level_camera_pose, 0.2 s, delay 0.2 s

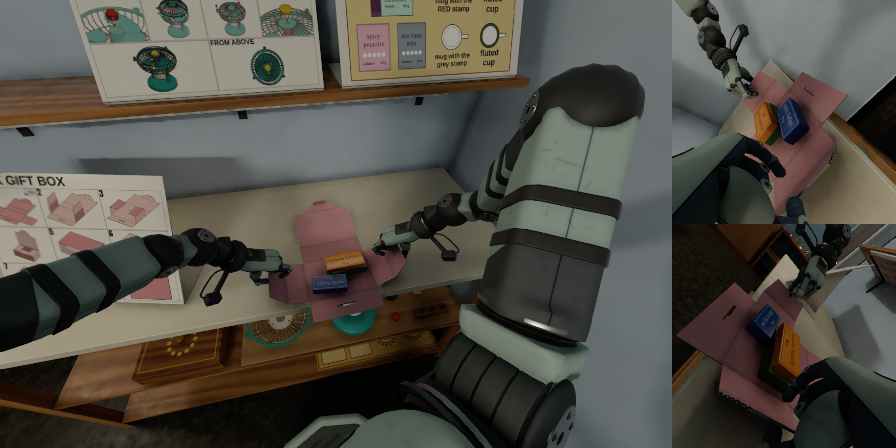R 134 523 389, -9 100 2, -99 -9 12, 14, tips 13 19 90, 15 55 89, 5 37 59, -9 34 52. L -145 523 320, 7 99 8, -94 9 -32, 13, tips 14 -20 90, 15 -57 90, 6 -37 55, -8 -34 50. Base. Head -34 46. Camera 1344, 0 72 70, 100 0 0
R533631347491600502401491512014t500500500i500500500m500500500r500500500 L464631330507599508406509468013t500500500i500500500m500500500r500500500 B500500500 E500500

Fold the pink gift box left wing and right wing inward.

R527623345493600500400493496011t500502500i500499500m500500496r500500497 L470623331504599512405507470006t500494499i500504500m500500501r500499500
